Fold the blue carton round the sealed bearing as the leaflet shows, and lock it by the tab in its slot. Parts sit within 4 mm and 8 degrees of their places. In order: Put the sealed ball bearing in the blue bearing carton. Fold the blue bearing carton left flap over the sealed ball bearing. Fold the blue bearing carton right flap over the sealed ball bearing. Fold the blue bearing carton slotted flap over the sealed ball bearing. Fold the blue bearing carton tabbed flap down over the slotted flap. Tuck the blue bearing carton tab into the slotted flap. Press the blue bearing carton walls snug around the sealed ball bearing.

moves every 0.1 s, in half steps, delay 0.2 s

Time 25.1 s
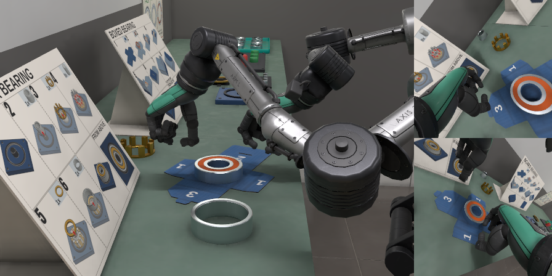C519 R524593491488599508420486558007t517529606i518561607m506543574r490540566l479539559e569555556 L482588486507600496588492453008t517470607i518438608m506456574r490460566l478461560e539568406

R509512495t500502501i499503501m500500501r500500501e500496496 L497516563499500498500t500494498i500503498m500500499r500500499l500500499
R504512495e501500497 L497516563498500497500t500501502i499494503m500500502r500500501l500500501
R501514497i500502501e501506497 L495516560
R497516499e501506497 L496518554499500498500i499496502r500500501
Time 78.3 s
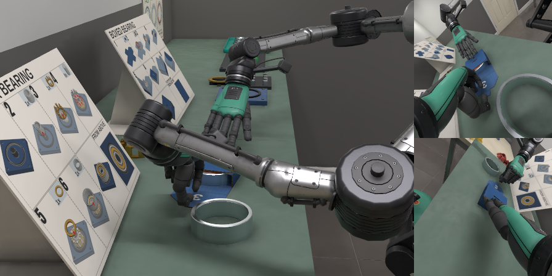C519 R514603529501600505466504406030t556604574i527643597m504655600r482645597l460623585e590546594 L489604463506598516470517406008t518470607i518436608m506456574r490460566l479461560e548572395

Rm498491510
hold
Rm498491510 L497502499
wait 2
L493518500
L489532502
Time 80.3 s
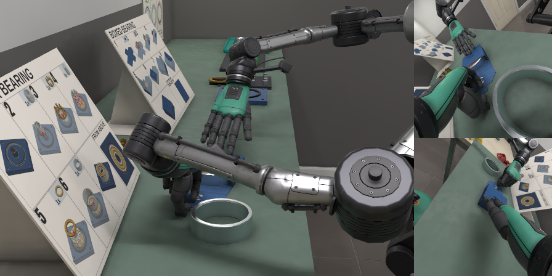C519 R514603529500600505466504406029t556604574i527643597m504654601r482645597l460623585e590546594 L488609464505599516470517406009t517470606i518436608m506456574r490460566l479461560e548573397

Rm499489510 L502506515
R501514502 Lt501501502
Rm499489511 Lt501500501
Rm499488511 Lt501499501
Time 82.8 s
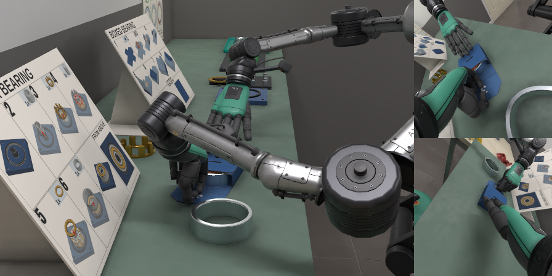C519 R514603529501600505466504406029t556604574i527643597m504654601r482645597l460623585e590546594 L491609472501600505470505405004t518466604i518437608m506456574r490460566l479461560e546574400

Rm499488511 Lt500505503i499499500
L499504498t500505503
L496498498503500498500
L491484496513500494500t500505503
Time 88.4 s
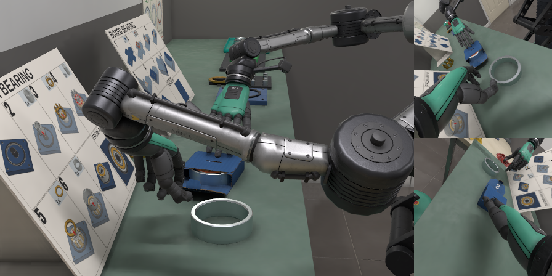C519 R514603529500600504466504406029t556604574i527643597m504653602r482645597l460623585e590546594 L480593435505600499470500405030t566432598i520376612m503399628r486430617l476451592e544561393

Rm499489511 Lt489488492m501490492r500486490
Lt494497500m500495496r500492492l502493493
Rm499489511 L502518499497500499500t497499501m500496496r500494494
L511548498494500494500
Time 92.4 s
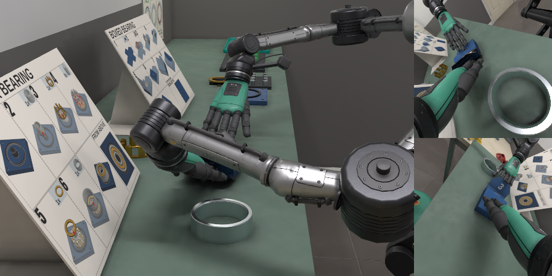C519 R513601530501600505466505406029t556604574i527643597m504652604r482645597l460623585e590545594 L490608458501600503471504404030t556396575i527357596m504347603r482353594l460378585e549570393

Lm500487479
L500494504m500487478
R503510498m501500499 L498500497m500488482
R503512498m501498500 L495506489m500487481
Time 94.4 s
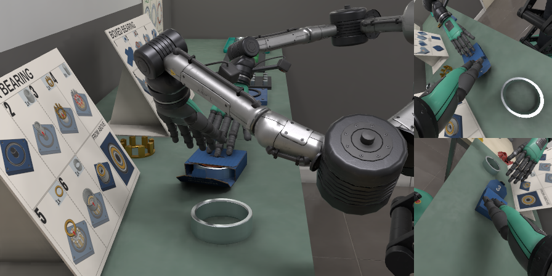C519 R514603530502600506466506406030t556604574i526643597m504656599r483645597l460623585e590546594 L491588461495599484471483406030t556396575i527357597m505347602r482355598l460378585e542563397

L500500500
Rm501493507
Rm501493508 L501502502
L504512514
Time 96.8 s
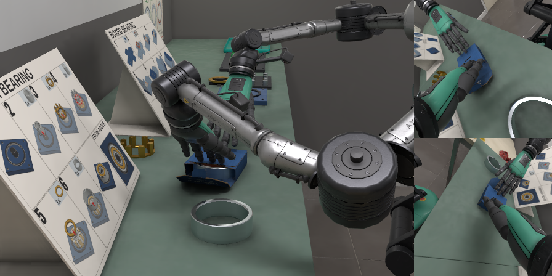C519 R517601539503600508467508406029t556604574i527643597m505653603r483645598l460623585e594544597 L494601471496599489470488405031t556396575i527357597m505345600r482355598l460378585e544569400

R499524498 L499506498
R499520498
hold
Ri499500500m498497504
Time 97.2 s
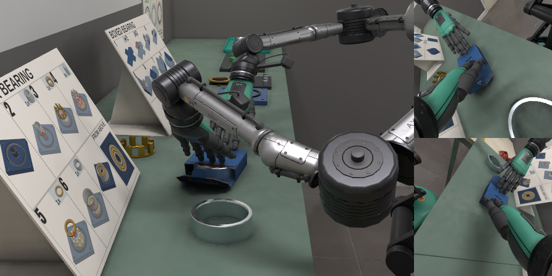C519 R517603539501600506467506406031t556604574i527643597m505657598r483645597l460623585e595546598 L494601472496599489470488405030t556396575i527357597m504346602r482355598l460378585e544569400

Lm499505506
Rm498496505r499499501
Rm498495506 L498500497m500505506
Rm498494507 L498488497
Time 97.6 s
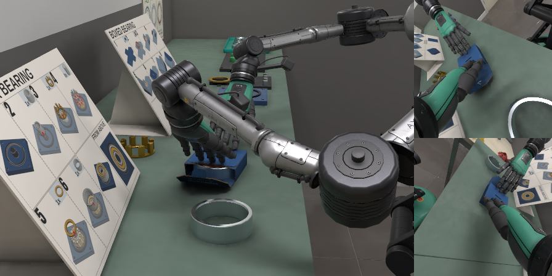C519 R517604539501600505467505406031t556604574i527644596m505657597r483645597l460623585e595546598 L494601471496599490470489405030t556396575i527357597m504346602r482355598l460378585e544569399

Ri500499501 L494480487493500500500m500506506
Rm498494507r500499502 L489480474493500500500m500506506
Rm497494508 L487488463494500501500m500499498
R500514500m497492510 L486502459494500501500m501495494
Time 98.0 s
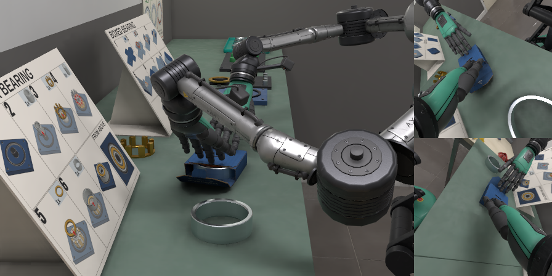C519 R517604539501600505467505406031t556604574i527644596m505657597r482646597l460623585e595546598 L493598469496599487470486406027t556396575i527357597m504352608r482355598l460378585e543568399

Rm497492509r500498502 L490518464
R499516498m497490511r500497503 L491528477m500497497
Ri499499502m497490511r500498502 L496530493
Rm497490511r500499501 L499526503498500501500
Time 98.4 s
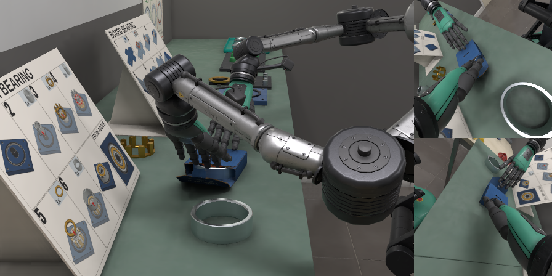C519 R517604538500600504467504406031t556604574i527643596m505656598r482645598l460623585e595546598 L491600462495599484471484406030t556396575i527357597m504347602r482355598l460378585e544567396

Rm497489512 L501518509
R501516497 L500508512
Ri500498502m497488513 L501500513
R500516496m497488513 L502498515
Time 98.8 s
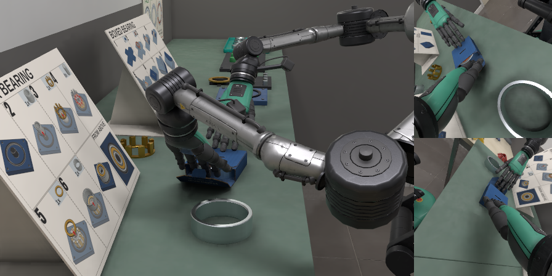C519 R517604538500600504467504406030t556604574i526643598m504656599r482645598l460623585e595546598 L492603464495598484471483406030t556396575i527357597m504347602r482355598l460378585e545568397

Ri500499501m497487513 L502498511
Ri500500499
Rr500500499 Lm501497497
Ri500501498m497488512r500501499 Lm501497496
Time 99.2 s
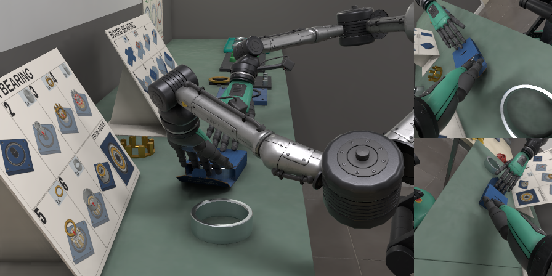C519 R516604538500600503467503406029t556604574i526642599m504654601r482644598l460623585e595546598 L492603465494598484471483406029t556396575i527357597m504349605r482355598l460378585e544568398

hold
Ri500501499m497487513 L499500503
L499500506m501496496
L501500509m501495495
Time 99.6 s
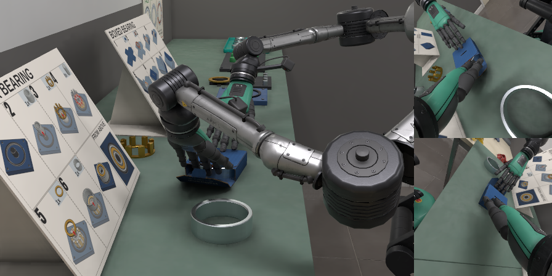C519 R516604538500600503467503406029t556604574i527643597m504654601r482645597l460623585e595546598 L492603465494598484471483406029t556396575i527357597m504349604r482355598l460378585e544568398

L500498512
L500498512m501495494
L501498509m501495494
R500518500m497487513 Lm500493491
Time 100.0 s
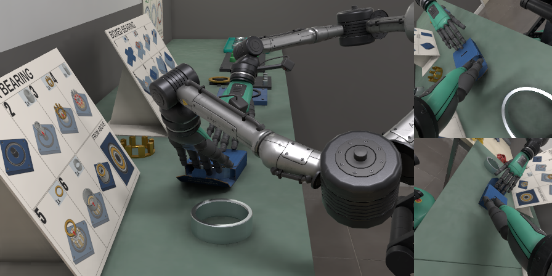C519 R516604537500600503467503406029t556604574i527643596m504654601r482645597l460623585e595546598 L493602467494598483471482406028t556396575i527357597m505350606r482355598l460378585e544568398

Lm500492490
L499502506m500492490
Rm497487513 Lm500490488
L497500499
L495494489m500489487
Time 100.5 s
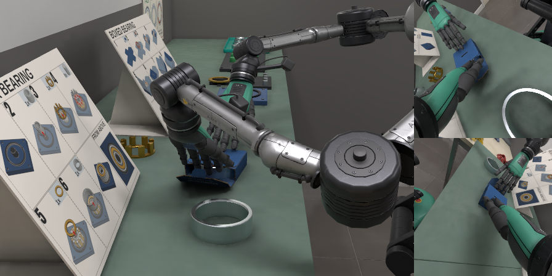C519 R516603537500600503467503406029t556604574i527643596m504654602r482645597l460623585e595546598 L493602467494598483471482406028t556396575i527357597m505351606r482355598l460378585e544568399

Rm497487512 L492480484
Rm497488512 L492460484m500492489
Rm497487512 L489446479503500498500m500496494
R500516500 L485442465504500495500m500504506
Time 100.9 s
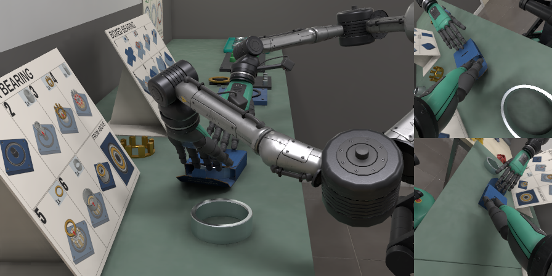C519 R516603538500600503467503406029t556604574i527643596m504654602r482645597l460623585e595546598 L492597464494598484471483406033t556396575i527357597m504340593r482355598l460378585e544567397

R500514500 L481456446505498492500m500505508
R500512500 L476476428505498490500m500505507
Rm497487512 L476504419508498486500
L474528420508500486500
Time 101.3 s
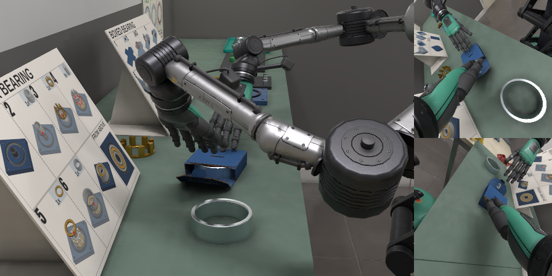C519 R516603537500600503467503406029t556604574i527643596m504653602r482645597l460623585e595546598 L489589455499599487471487405031t556396575i527357597m504345600r482355598l460378585e544563394

L479550435506500487500
L486568459503500486500
L494562483501500490500
L497534495500500496500
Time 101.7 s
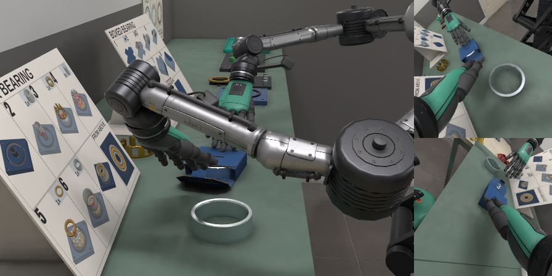C519 R516603537500600504467504406029t556604574i527643596m504652603r482645597l460623585e595546597 L485598442508599492470495405030t556396575i527357597m504346602r482355598l460378585e545564393

Rm497489511
hold
hold
L501518509
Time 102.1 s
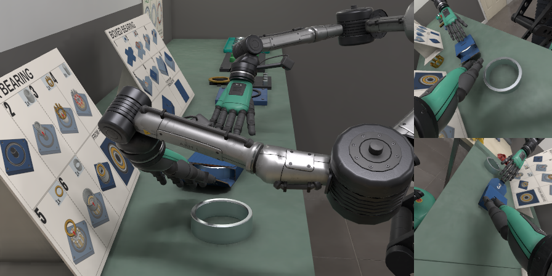C519 R516603537500600504467504406029t556604574i527643596m504653602r482645597l460623585e595546597 L485602441510599492470495405030t556396575i527357597m504346602r482355598l460378585e545565394

Rm498489511 L504534521
L508538532503500501500e504512502
L509530541507500503500
L512522546510500505500
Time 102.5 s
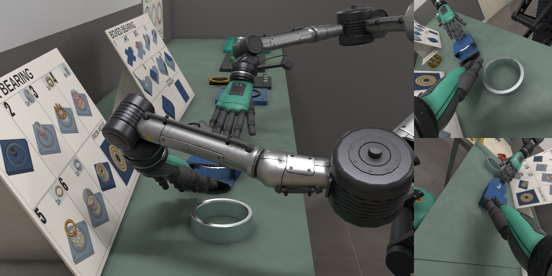C519 R516603537500600504467504406029t556604574i527643596m504653602r482645597l460623585e595546597 L486606445510599492470495405030t556396575i527357597m504346602r482355598l460378585e546566394

L513516548515500509500
Rm498489511 L511510545516500511500
L511506540515500509500
L509502537510500505500
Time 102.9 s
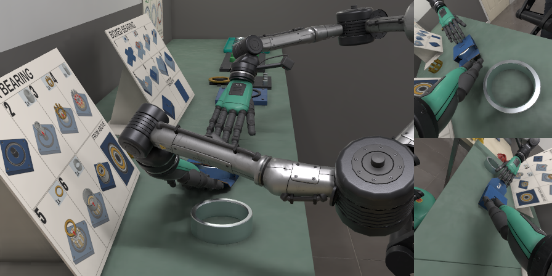C519 R516603537500600504467504406029t556604574i527643596m504653602r482645597l460623585e595546597 L489610455504600502470503405030t556396575i527357597m504346602r482355598l460378585e548569393

Rm497489510 L507498534
L505494530m500500499
L506492529501500502500
L506490525r500499499
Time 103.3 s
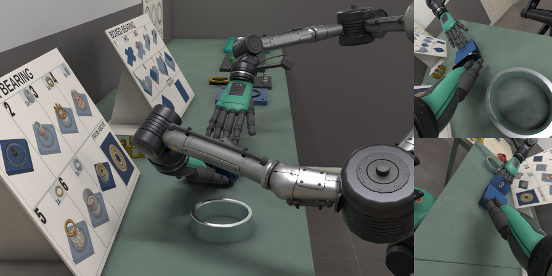C519 R516603537500600504467504406029t556604574i527643596m504653602r482645597l460623585e595546597 L491610461502600505470505405028t556396575i527357597m505350606r482355598l460378585e549571394

L505490520500500500500m499496495
R501516502m498489510 L501494513r500499499
Lr500501500
Rm498490510 Lm500496496r501500500
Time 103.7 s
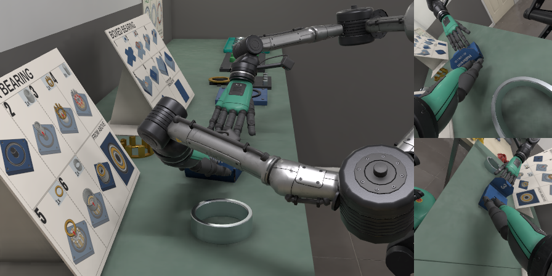C519 R516603537500600504467504406029t556604574i527643596m504653602r482645597l460623585e595546597 L492608464501600506471506405028t556396575i527357597m504350605r482354596l460378585e549571395

Lm499496496r500501501
Rm498490511 Lm499495495
Rm498488512 Lr500501501
Rm498489511 Lm499495494
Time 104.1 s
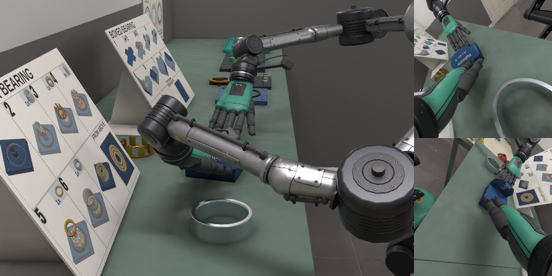C519 R516603537500600504467504406029t556604574i527643596m504653602r482645597l460623585e595546597 L492608465501600505470505405029t556396575i527357597m505349604r482355597l460378585e549571395

Lm499494494
L498498501
L500488504m500494493
L500478507m500495493
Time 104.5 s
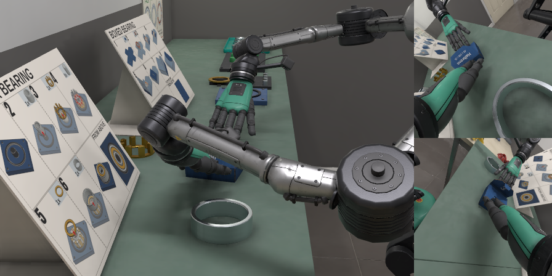C519 R516603537500600504467504406029t556604574i527643596m504653602r482645597l460623585e595546598 L492607465501600505470505405030t556396575i527357597m504346601r482355598l460378585e549571395

Rm498490510 L501472509m500497495
L501474513m500497495
L503480517m500499499
L503486520m500498498
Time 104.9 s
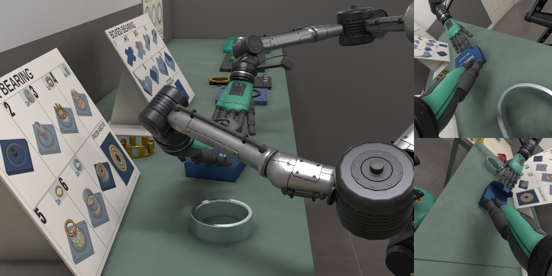C519 R516603537500600504467504406029t556604574i527643596m504653602r482645597l460623585e595546598 L493603466501600505470506405032t556396575i527357597m504343597r482355598l460378585e548571395

L504494521m501500500
L504500521m500503504
L505506520m500503505
L504510518
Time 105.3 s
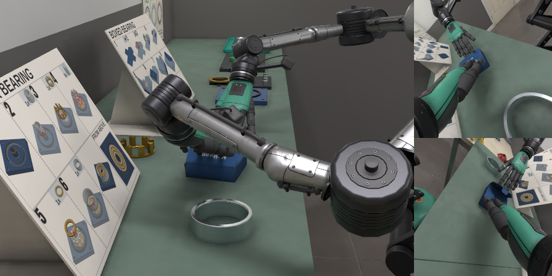C519 R516603537500600504467504406029t556604574i527643596m504653602r482645597l460623585e595546597 L494601470502600505470506405032t556396575i527357597m504343597r482355598l460378585e546571397

L502514515m500503503
L501516509m501504504
Rm499490510 L500516504m501500499
L498514501m500499498
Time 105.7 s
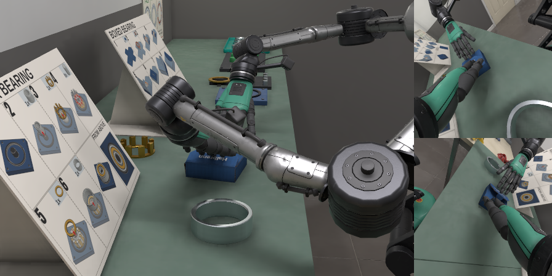C519 R516603537500600504467504406029t556604574i527643596m504653602r482645597l460623585e595546597 L495602473501600506470506405030t556396575i527357597m504348604r482355598l460378585e546572398

hold
Lm500499498
Lm500500498
L500510500m500500498
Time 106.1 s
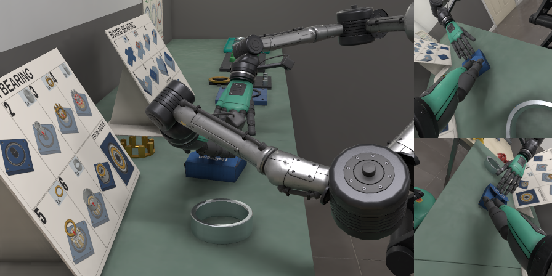C519 R516603537500600504467504406029t556604574i527643596m504653602r482645597l460623585e595546597 L495603473502600508470508405030t556396575i527357597m505347603r482355598l460378585e547573398

Lm500500497
R500520500502500496500
R498528501488500500500 L497508502m500502499
R498532501479500504500m498491509 Lm500499497
R496534498475500506500 Lm499501501
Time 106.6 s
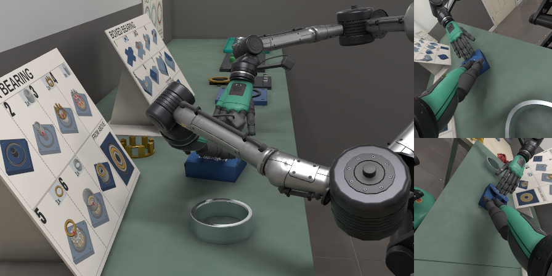C519 R516604537499600501467501406029t556604574i527643596m504653603r482645597l460623585e597548598 L495604473502600507471508405031t556396575i527357597m504345598r482355598l460378585e547573398

R496526493482500504500 Lm499502503
R494518487m498493507e497508495 L500504500
R495510480m498494506 Lm498503504
R491508475m498495505 Lm498503504
